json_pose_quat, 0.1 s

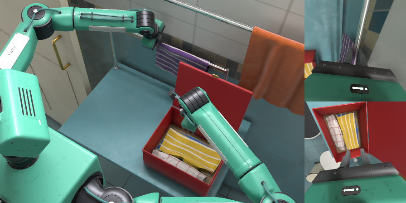R 511 -269 304, 26 1 -97, 97 3 26, 32. L 782 50 299, 45 -1 -89, 89 3 45, 17. Base. Camera -87 -480 1328, 48 31 -82, 53 -85 -1
{"right": {"position": [0.511, -0.269, 0.304], "rotation": [0.090, 0.690, 0.712, 0.093], "gripper": 0.032}, "left": {"position": [0.782, 0.050, 0.299], "rotation": [0.168, 0.679, 0.696, 0.159], "gripper": 0.017}, "base": [0.000, 0.000, 0.000]}

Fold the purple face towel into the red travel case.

{"right": {"position": [0.518, -0.249, 0.326], "rotation": [0.101, 0.689, 0.711, 0.101]}, "left": {"position": [0.782, 0.074, 0.299], "rotation": [0.167, 0.679, 0.697, 0.160], "gripper": 0.015}, "base": [0.000, 0.000, 0.001]}
